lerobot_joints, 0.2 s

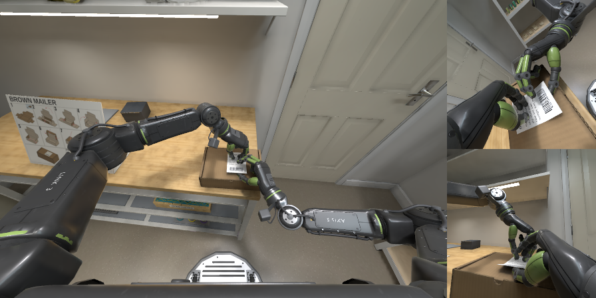R joints 44 54 -95 125 -65 -56 147, 424 -65 961, 58 68 -45, 71 -15 69, 30, tips 14 22 123, 23 67 125, 7 67 125, -10 40 66, -22 40 59. L joints 78 18 -85 81 97 -58 -31, 483 -54 950, 0 2 -100, -2 100 2, 10, tips 15 -34 125, 24 -59 126, 6 -59 126, -10 -40 66, -22 -39 59. Torso joints 457. Base. Head 0 48. Camera 102 -2 1424, 67 0 -74, 0 -100 0
{"right_j1.pos": 43.7, "right_j2.pos": 53.5, "right_j3.pos": -95.2, "right_j4.pos": 124.7, "right_j5.pos": -64.6, "right_j6.pos": -55.8, "right_j7.pos": 147.0, "right_grip.pos": 31, "right_thumb_x.pos": 14.3, "right_thumb_y.pos": 22.1, "right_thumb_z.pos": 123.5, "right_index_x.pos": 23.3, "right_index_y.pos": 67.0, "right_index_z.pos": 125.0, "right_middle_x.pos": 6.8, "right_middle_y.pos": 67.2, "right_middle_z.pos": 125.0, "right_ring_x.pos": -10.1, "right_ring_y.pos": 40.3, "right_ring_z.pos": 65.6, "right_little_x.pos": -21.8, "right_little_y.pos": 39.7, "right_little_z.pos": 58.8, "left_j1.pos": 78.4, "left_j2.pos": 18.1, "left_j3.pos": -85.1, "left_j4.pos": 81.3, "left_j5.pos": 96.6, "left_j6.pos": -57.7, "left_j7.pos": -31.4, "left_grip.pos": 11, "left_thumb_x.pos": 14.8, "left_thumb_y.pos": -34.2, "left_thumb_z.pos": 124.6, "left_index_x.pos": 23.7, "left_index_y.pos": -59.4, "left_index_z.pos": 125.9, "left_middle_x.pos": 6.2, "left_middle_y.pos": -59.3, "left_middle_z.pos": 125.5, "left_ring_x.pos": -10.0, "left_ring_y.pos": -40.1, "left_ring_z.pos": 65.9, "left_little_x.pos": -21.6, "left_little_y.pos": -38.8, "left_little_z.pos": 59.2, "t1.pos": 456.6, "forward.pos": 0.0, "left.pos": 0.0, "turn_left.pos": 0.0, "pan.pos": -0.1, "tilt.pos": 47.9}

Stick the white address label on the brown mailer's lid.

{"right_j1.pos": 43.1, "right_j2.pos": 53.8, "right_j3.pos": -95.4, "right_j4.pos": 125.8, "right_j5.pos": -64.8, "right_j6.pos": -56.3, "right_j7.pos": 146.4, "right_grip.pos": 32, "right_thumb_x.pos": 18.3, "right_thumb_y.pos": 21.7, "right_thumb_z.pos": 124.5, "right_index_x.pos": 23.3, "right_index_y.pos": 67.0, "right_index_z.pos": 125.4, "right_middle_x.pos": 6.8, "right_middle_y.pos": 67.1, "right_middle_z.pos": 125.1, "right_ring_x.pos": -10.2, "right_ring_y.pos": 40.3, "right_ring_z.pos": 65.0, "right_little_x.pos": -20.8, "right_little_y.pos": 38.7, "right_little_z.pos": 59.8, "left_j1.pos": 78.2, "left_j2.pos": 18.1, "left_j3.pos": -85.5, "left_j4.pos": 81.2, "left_j5.pos": 96.2, "left_j6.pos": -57.6, "left_j7.pos": -31.4, "left_grip.pos": 12, "left_thumb_x.pos": 15.0, "left_thumb_y.pos": -34.2, "left_thumb_z.pos": 124.6, "left_index_x.pos": 24.1, "left_index_y.pos": -62.3, "left_index_z.pos": 126.8, "left_middle_x.pos": 6.1, "left_middle_y.pos": -60.0, "left_middle_z.pos": 125.6, "left_ring_x.pos": -10.1, "left_ring_y.pos": -40.1, "left_ring_z.pos": 66.0, "left_little_x.pos": -21.1, "left_little_y.pos": -38.8, "left_little_z.pos": 60.0, "t1.pos": 456.5, "forward.pos": 0.0, "left.pos": 0.1, "turn_left.pos": 0.0, "pan.pos": -0.1, "tilt.pos": 47.9}
